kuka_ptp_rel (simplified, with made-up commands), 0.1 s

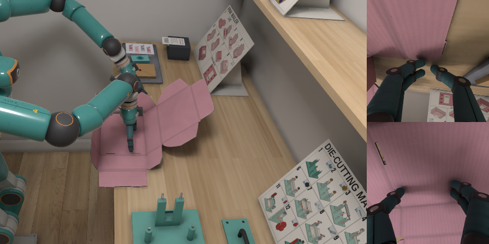R joints 80 25 -62 71 66 -87 -28, 546 -24 839, 9 1 -100, 6 100 2, 93, tips 0 -57 145, 12 53 146, -12 54 146. L joints 73 65 -78 95 56 -45 -29, 605 262 842, 55 -10 -83, 4 99 -9, 9, tips 0 14 146, 12 -13 147, -12 -13 146. Torso joints 471. Base. Camera 470 -1025 1723, 20 76 -62, 98 -15 13

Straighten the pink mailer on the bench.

R: PTP_REL {A1 0.00, A2 -0.02, A3 0.01, A4 -0.06, A5 0.00, A6 0.01, A7 -0.05}
R: GRIP(78.1)
L: PTP_REL {A1 -0.08, A2 0.16, A3 0.00, A4 0.35, A5 -0.19, A6 -0.08, A7 0.25}
L: GRIP(9.9)
